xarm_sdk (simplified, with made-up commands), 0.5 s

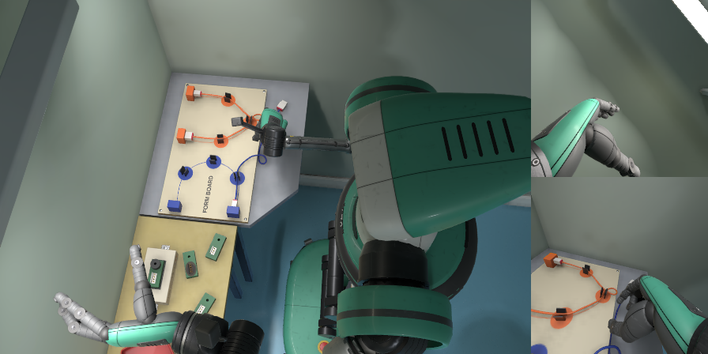R 331 -368 82, 37 -9 -92, -23 -97 1, 18, tips 15 23 124, 15 70 126, 7 43 74, -10 40 66, -22 39 59. L 461 218 702, 65 -76 2, -76 -65 0, 96, tips 15 12 123, 21 -106 124, 4 -106 125, -13 -107 122, -28 -104 102. Base. Camera 181 371 1440, 8 -40 -91, -99 -9 -4
right.set_servo_cartesian([330.7, -368.3, 81.6, 179.7, -22.5, -13.2])
right.set_gripper_position(163)
right.move_thumb(15.0, 23.3, 124.3)
right.move_index(14.9, 70.0, 125.5)
right.move_middle(6.5, 43.4, 73.9)
right.move_ring(-10.2, 40.0, 66.0)
right.move_little(-21.7, 39.0, 59.4)
left.set_servo_cartesian([460.8, 217.6, 701.5, 1.3, -89.1, 129.4])
left.set_gripper_position(850)
left.move_thumb(15.0, 12.0, 123.1)
left.move_index(21.1, -105.6, 124.2)
left.move_middle(4.0, -106.2, 125.3)
left.move_ring(-12.6, -106.9, 121.5)
left.move_little(-28.1, -104.4, 102.2)
base.move(0.0, 0.0, 0.0)

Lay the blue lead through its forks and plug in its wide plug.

right.set_servo_cartesian([320.6, -402.1, 80.7, 179.5, -22.5, -35.1])
right.set_gripper_position(167)
right.move_thumb(15.1, 22.9, 124.3)
right.move_index(14.8, 70.2, 124.8)
right.move_ring(-10.2, 39.9, 65.9)
right.move_little(-21.5, 39.0, 59.4)
left.set_servo_cartesian([460.7, 217.3, 701.9, -0.3, -89.1, 131.0])
